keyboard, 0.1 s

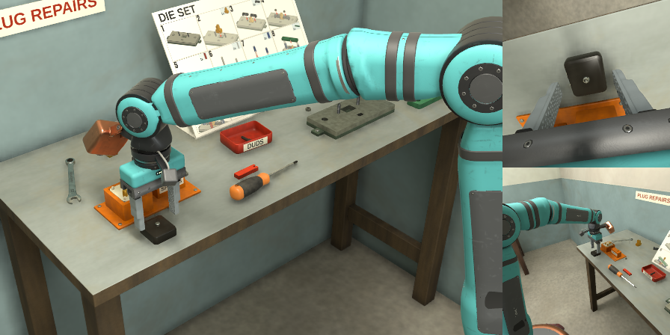R -172 757 1021, 0 100 0, -76 0 -65, 66. Base. Camera 801, 0 54 84, 100 0 0

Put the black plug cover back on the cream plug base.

> f6
